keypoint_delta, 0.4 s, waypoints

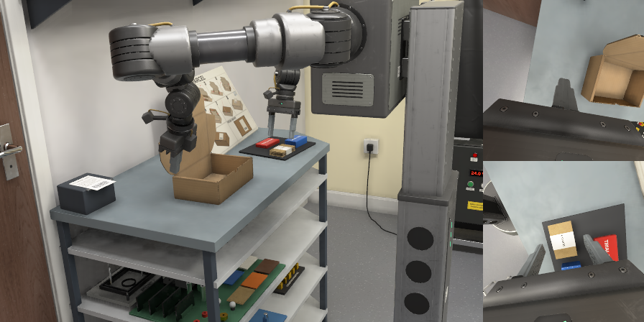R 112 551 1911, -15 97 -21, -81 0 58, 75. L -200 478 1389, -21 93 29, 43 -17 89, 0. Base. Camera 628, -2 32 95, 100 5 0

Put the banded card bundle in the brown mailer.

R506547496498499500500499502 L500500499 B500500500
